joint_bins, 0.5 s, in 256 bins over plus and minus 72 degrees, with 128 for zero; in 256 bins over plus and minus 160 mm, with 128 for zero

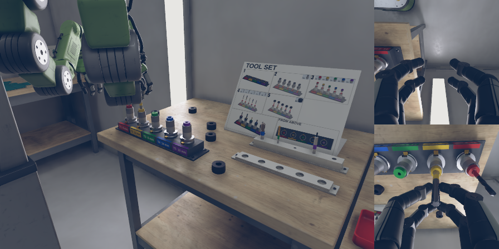R joints -53 19 25 79 105 151 74, 432 182 171, 26 0 -97, 0 100 0, 6, tips 18 -12 146, 18 10 147, -18 5 145, -18 -5 145. L joints 47 -21 63 82 113 163 -27, 360 457 160, 14 0 -99, 0 100 0, 42, tips 18 29 146, 18 -29 146, -18 -29 147, -18 29 147. Torso joints 742. Base. Camera -162 -595 425, 68 63 -38, 66 -75 -4

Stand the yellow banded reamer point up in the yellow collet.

128 128 126 129 131 125 131 0 128 119 132 128 141 135 128 138 134 128 118 134 128 128 128 128 128 128 128 86 128 128 128 128 128 128 128 128 128 128 128 128 128 128 128 128
